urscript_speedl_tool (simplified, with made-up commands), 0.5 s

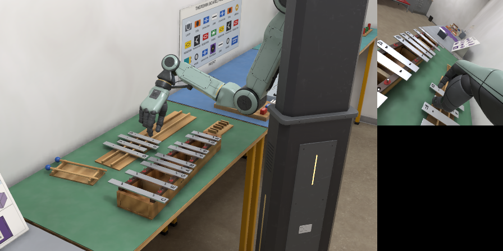R -109 886 1749, -6 100 -2, -52 -5 -85, 15, tips 19 32 149, 20 81 150, 8 52 87, -13 48 80. Base. Camera 994, 1 44 90, 100 -3 0

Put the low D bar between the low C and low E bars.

speedl(in_tool([-0.155, 0.111, 0.088, 0.03, 0.09, 0.00]), a=5)
rq_move(222)
set_thumb([0.000, 0.000, 0.000])
set_index([0.000, 0.000, 0.000])
set_middle([0.000, 0.000, 0.000])
set_ring([0.000, 0.000, 0.000])
set_base([0.000, 0.000, 0.000])
